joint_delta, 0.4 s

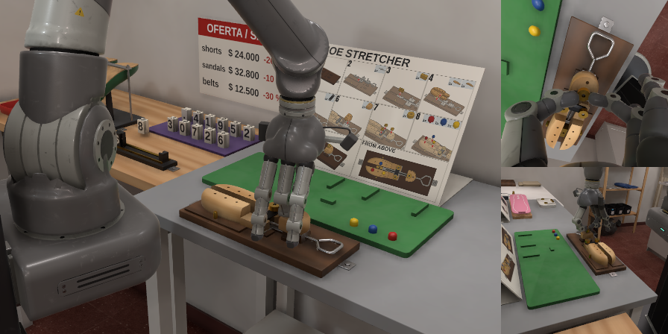R joints -45 18 -52 132 11 46 111, 444 -19 73, 0 0 -100, -83 -55 -1, 14, tips 0 -21 158, 30 97 175, 0 16 159, -30 98 175. Torso joints 744. Camera -159 -745 547, 53 75 -39, 82 -57 1

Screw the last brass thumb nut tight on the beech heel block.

R439530429501546516738498i500500500m500500500r500499500
